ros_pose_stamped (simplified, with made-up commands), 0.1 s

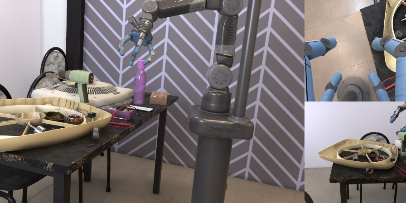R 405 248 336, 15 63 -76, 29 -77 -58, 83, tips 0 -51 147, 47 0 147, 0 47 147, -47 0 147. Camera 251 1502 426, 5 -98 -21, -99 -7 8
pose: {position: {x: 0.4049, y: 0.2478, z: 0.3359}, orientation: {x: -0.932, y: -0.112, z: -0.119, w: 0.324}}
gripper: {position: 0.0827}
thumb: {thumb_x: 0.0000, thumb_y: -0.0515, thumb_z: 0.1468}
index: {index_x: 0.0473, index_y: 0.0000, index_z: 0.1469}
middle: {middle_x: 0.0000, middle_y: 0.0472, middle_z: 0.1469}
ring: {ring_x: -0.0473, ring_y: 0.0000, ring_z: 0.1469}

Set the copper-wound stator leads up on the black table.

pose: {position: {x: 0.4826, y: 0.2352, z: 0.3077}, orientation: {x: -0.938, y: -0.024, z: -0.129, w: 0.321}}
gripper: {position: 0.0679}
thumb: {thumb_x: 0.0000, thumb_y: -0.0434, thumb_z: 0.1453}
index: {index_x: 0.0312, index_y: 0.0000, index_z: 0.1434}
middle: {middle_x: 0.0000, middle_y: 0.0312, middle_z: 0.1434}
ring: {ring_x: -0.0313, ring_y: 0.0000, ring_z: 0.1434}
